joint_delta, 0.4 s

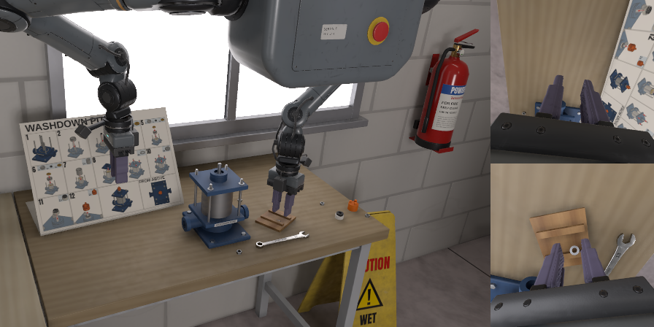R joints 59 32 -124 91 -39 -27 26, 306 -195 826, 1 0 -100, -88 -47 -1, 28. L joints 76 52 -114 110 -59 -20 55, 363 269 988, 0 0 -100, 100 0 0, 28. Torso joints 645. Base. Camera -747 577 1570, 78 -47 -42, -48 -87 9

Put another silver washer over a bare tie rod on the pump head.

R476482498457522509483500
